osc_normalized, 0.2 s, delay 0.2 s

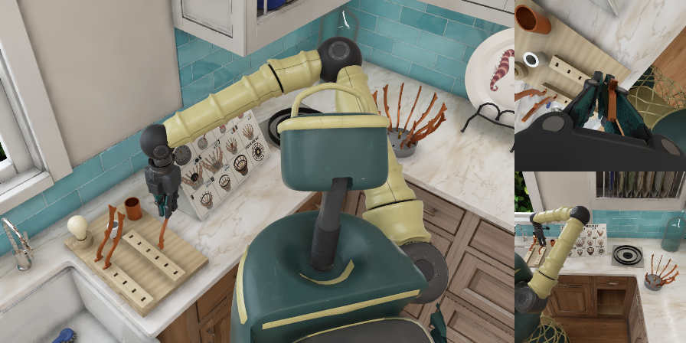R 492 265 200, 0 1 -100, -62 -78 0, 5. Base. Camera -445 258 1143, 72 -19 -66, -24 -97 1

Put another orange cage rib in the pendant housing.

[0.140, -0.324, 0.000, -0.001, -0.002, 0.192, 1.00, 0.000, 0.000, 0.000]
